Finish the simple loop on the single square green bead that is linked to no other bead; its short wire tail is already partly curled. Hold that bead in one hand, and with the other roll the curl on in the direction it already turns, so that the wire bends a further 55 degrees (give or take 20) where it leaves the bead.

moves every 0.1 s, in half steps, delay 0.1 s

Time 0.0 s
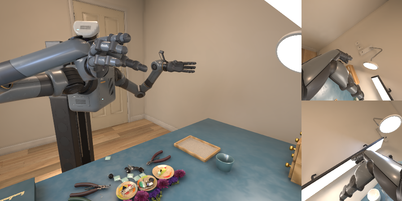C514 R491495336593514467474462411096t517487622i529606624m506607625r482607621e369519356 L551496473527495404404487474096t517513622i529394624m506393625r482393621e477556568

hold
Lm500502500
Lm500519499r501511502
Lm500544486r504542495
Li500501500m500555464r505563468
Lm500542457r504552450
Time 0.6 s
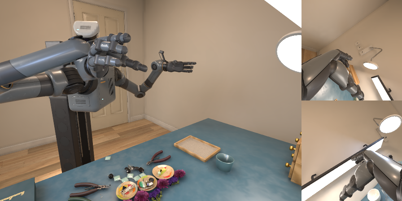C514 R491495336593514467474462411096t517487622i529606624m506607625r482607621e369519356 L551496473527495404404487474086t517513622i529394624m506426618r485422621e477556568

Lm500519469r501524456
Lr500505478
Lm500501494r500501493
Lm500500495r500500495
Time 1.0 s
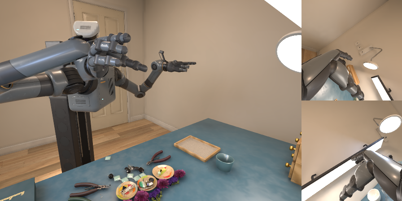C514 R491495336593514467474462411096t517487622i529606624m506607625r482607621e369519356 L550496473527495404404487474071t517513622i529395624m506456579r487461571e477556568

Rt507504501i500503499m500501500 Lr500499496
Rt537526501i501512494m500509498r500504499
Rt558556488i503527483m500525493r499513495
Rt551581468i504532476m500533487r497527485
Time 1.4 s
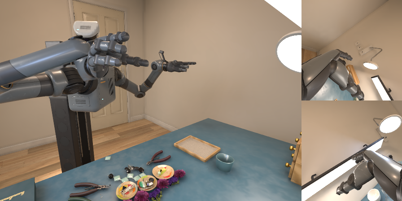C514 R491495336593514467474462411095t540500624i530612621m506613624r482609621e369519356 L550496473527495404404487474071t517513622i529395624m506456575r487460567e477556568

Rt512588454i503524481m500530484r497530480
Rt483565462i501512489m500521484
Rt481532482i501505494m500509492
Rt490508496i500504496m500501499r500503497
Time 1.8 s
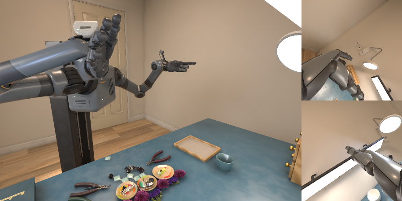C514 R491495336593514467474462411031t568596577i533638602m506649606r479640601e369519356 L550496473527495404404487474071t517513622i529395624m506456575r487460567e477556568

Rt496496507i499495504m500469518r501489509
Rt490489514i498487511m500416513r506442521
Rt481483516i498481514m500397471r509403494
Rt477483512i498480511m500426445r507413453
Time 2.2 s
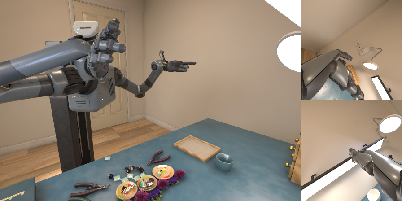C514 R491495336593514467474462411000t558592586i531627612m506590625r482605619e369519356 L550496473527495404404487474071t517513622i529395624m506456575r487460567e477556568

Rt483489505i499487506r503454441
Rt490495501
Rt497497502i500498501m500500493
Rt498498501m500501495r500501496 Li500501501
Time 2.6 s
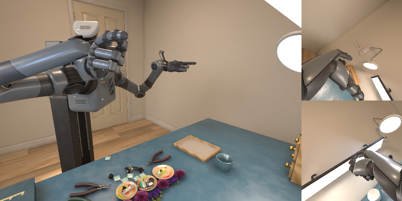C514 R491495336593514467474462411000t537579594i530611620m506539569r487537562e369519356 L550496473527495404404487474071t517513622i529395624m506456575r487460567e477556568

R500498500i500499500 L500498500t500494502i499511502
R500496500e505512498 L500496500t500489502i498517500
R500494500 L500494500t500488501
Lt500489499i499510492
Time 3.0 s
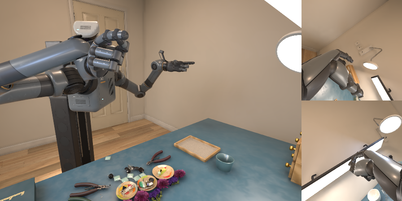C514 R491494336593514467474462411000t536577595i530610620m506540565r487538560e369521356 L551496473527495404404487474053t517503624i527411624m506456575r487460567e477555568

R500500500 Lt500490494i499510486
Lt500488487i499510486
Lt500488485i499510491
R500496500 L500496500t500490489i499509497
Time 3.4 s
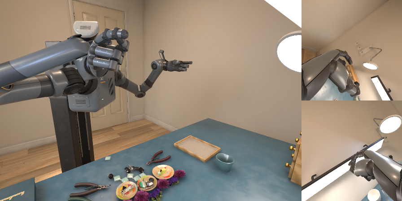C514 R491494336593514467474462411000t536577595i530610620m506540565r487538560e369521356 L551496473527495404404487474031t517488612i527424609m506456575r487460567e477555568

R500486500e500486500 L500486500t500490495i500504500e500486500
R500470500e500470500 L500470500t500498500i500502500e497470501
R499454502e500458500 L499456502t500493499i499508498m500500498r500500498e500456500
R497446501e503456499 L497446501t500498500i500501500m500501500r500500499e504452500
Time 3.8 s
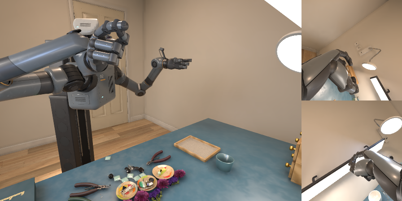C514 R491488336593514467474462411000t536577595i530610620m506540565r487538560e369515356 L551489473527495404404487474021t517480608i526431609m506456574r487460566e478549568

R500452500e501458498 L500452500i500501500m500500501r500500501e504454500
R501456498e501460498 L500458500t501494498i500504498m500500499r500500499e502458501
R500460500e500462500 L500460500t500499500i500499501m500499500r500500501e500460500
R499462502e500462500 L500460500i500498501e500462500
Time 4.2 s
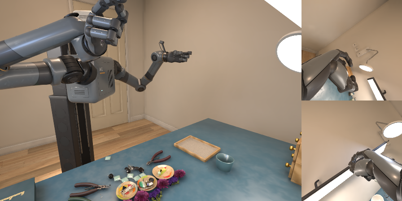C514 R491478336593514467474462411000t536577595i530610620m506540565r487538560e370506356 L550479473527495404404487474013t518475607i526434607m506456574r487460566e478540568

R500464500e499460502 L500462500m500500501e498462499
R500462500e499458502 L500462500i500498500e497460501
R500466500e496460503 L500468500e495464502
R500480500e496470503 L500482500e493476501
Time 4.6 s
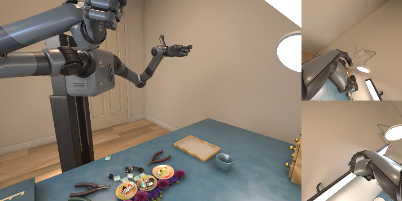C514 R491471336593514467474462411000t536577595i530610620m506540565r487538560e370500356 L550472473527495404404487474017t517477608i526431609m506456575r487460567e478533568

hold
R500500500
L500498500
hold
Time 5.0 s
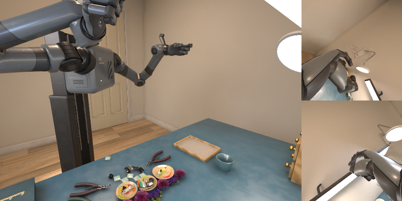C514 R491469336593514467474462411000t536577595i530610620m506540565r487538560e369496356 L550471473527495404404487474017t517477608i526430609m506456575r487460567e477530568

hold
hold
R504500502500498500500
R510504502502494501500
R515508505504492502500
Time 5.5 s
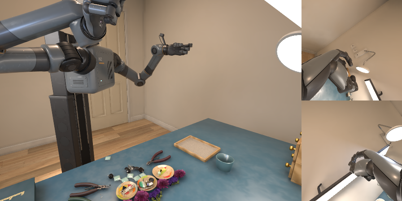C514 R492470336594515469476463410000t536577595i530610620m506540565r487538560e369496356 L550471473527495404404487474017t517477608i526430609m506456575r487460567e477530568

R521510508504488502500
R528512511504484500500
R532516513506480501500
R536518517508476502500
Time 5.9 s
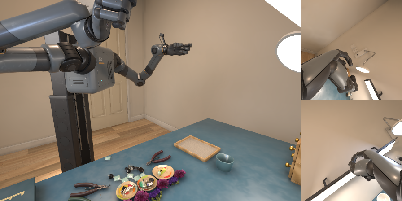C514 R498473339597517480487466407000t536577595i530610620m506540565r487538560e371496355 L550471473527495404404487474017t517477608i526430609m506456575r487460567e477530568

R539520520511474501500
R542522524511470501500
R543522527512468499500
R543524531515466496500
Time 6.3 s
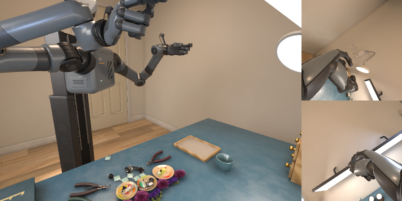C514 R507477344598517503507473404000t536577595i530610620m506540565r487538560e373495354 L550471473527495404404487474017t517477608i526430609m506456575r487460567e477530568

R541524535518464495500
R538522538519462493500
R535518538520460490500
R532516539525460490500
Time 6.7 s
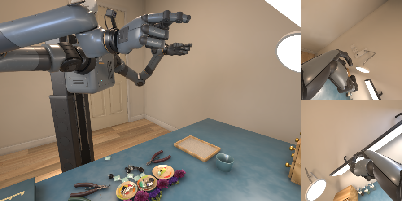C514 R515482352595512528530484406000t536577595i530610620m506540565r487538560e375495353 L550471473527495404404487474017t517477608i526430609m506456575r487460567e477530568

R526516539528460487500
R520516538534458485500
R513516533539460483500
R506518529544460481500
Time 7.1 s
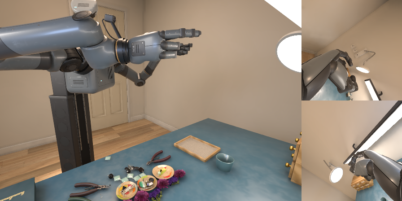C514 R520485363580489559559503419000t536577595i530610620m506540565r487538560e380493350 L550471473527495404404487474017t517477608i526430609m506456575r487460567e477530568

R500522524551460480500e521498488
R492528518559462483500e521494492
R482538509569464486500e520494490
R475552506579460491500e522494490
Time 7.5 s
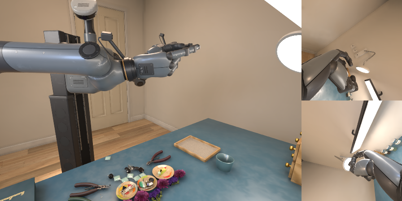C514 R517490367559451565580525446000t536577595i530610620m506540565r487538560e384492348 L550471473527495404404487474017t517477608i526430609m506456575r487460567e477530568

R468568498585462498500e523496489
R461586497592462506500e522496490
R457604502597464515500e521496492
R455614507597464523500e519496493
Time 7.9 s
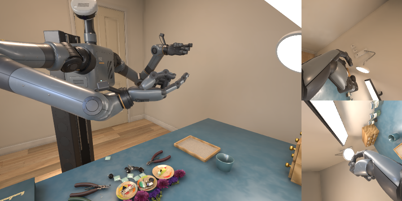C514 R510504366547421539588547489000t536577595i530610620m506540565r487538560e388492347 L551471473527495404404487474017t517477608i526430609m506456575r487460567e477530568

R450622516598466531500e513498495
R443624522601468534500e513496495
R433624526602472537500e511494496
R424618526600476536500e508494497
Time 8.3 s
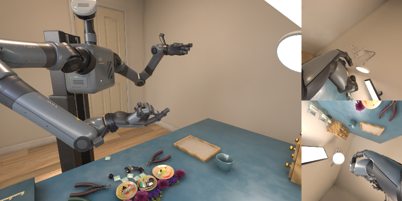C514 R497533368566427484568549555000t536577595i530610620m506540565r487538560e391491346 L551471473527495404404487474017t517477608i526430609m506456575r487460567e477530568

R417610525600482536500e510496498
R411600525599488533500e508492497
R405588524596492532500e510492498
R401578522592498530500e503490499
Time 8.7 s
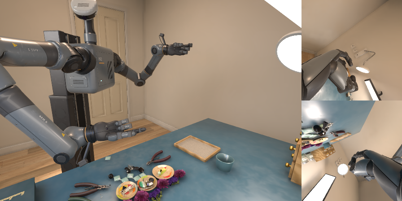C514 R478557371583471452553511584000t536577595i530610620m506540565r487538560e393489345 L550471473527495404404487474017t517477608i526430609m506456575r487460567e477530568

R399566521588504528500e500490500
R398554519586508525500e505488498
R399542517580512522500e507490499
R402532516575516520500e503488499
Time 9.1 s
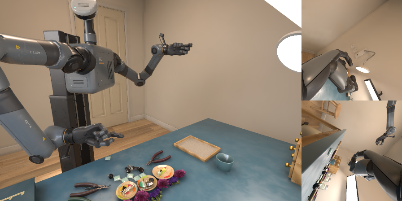C514 R456571375581523445559469574000t536577595i530610620m506540565r487538560e394487345 L550471473527495404404487474017t517477608i526430609m506456575r487460567e477530568

R406522511569518517500e502490501
R411512511564520514500e502490501
R418504510558522512500e502492501
R424500506552524511500e499490502
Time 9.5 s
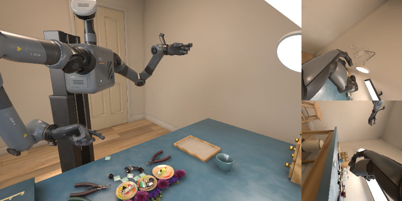C514 R438575377570553452572449548000t536577595i530610620m506540565r487538560e395485345 L550471473527495404404487474017t517477608i526430609m506456575r487460567e477530568

R429496504549524510500e502490501
R436490505543524507500
R444488502537522506500
R448488502531520505500
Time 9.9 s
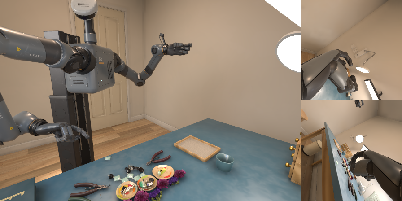C514 R423574379558573463581443514000t536577595i530610620m506540565r487538560e395482345 L550471473527495404404487474017t517477608i526430609m506456575r487460567e477530568

R455486501527520504500
R464486501523518502500
R471488500518514500500e505498498
R476490500513512500500
